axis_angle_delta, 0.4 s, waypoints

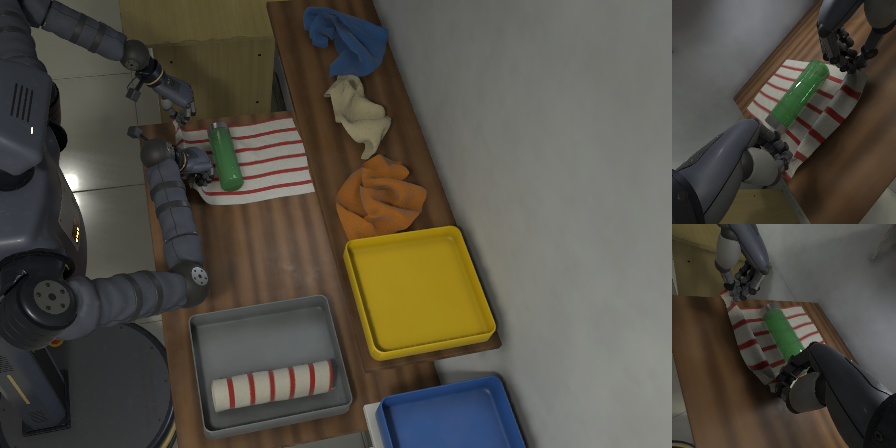R 370 258 933, -2 -2 -100, 82 58 -3, 0, tips 16 43 122, 20 57 125, 5 57 125, -12 53 122, -27 55 109. L 360 455 927, -5 1 -100, -95 30 5, 0, tips 14 -50 119, 21 -56 125, 4 -55 124, -12 -53 122, -27 -55 109. Base. Camera 297 -816 2424, 23 50 -84, 97 -23 12

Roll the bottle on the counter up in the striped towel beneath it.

right position: 2.8 -0.1 1.9; rotation: -0.72 0.69 0.01 1.3; thumb: 0.1 1.3 -0.6; index: 0.0 -1.0 -0.3; middle: 0.0 -0.4 -0.2; little: 0.0 0.0 0.0
left position: 2.8 0.0 1.8; rotation: 0.24 0.97 0.00 2.4; thumb: 0.3 -0.7 -0.3; index: 0.0 0.9 -0.3; middle: 0.0 0.2 -0.1; ring: 0.0 -0.1 0.0; little: 0.0 0.0 0.0
base: 0.0 0.0 0.0
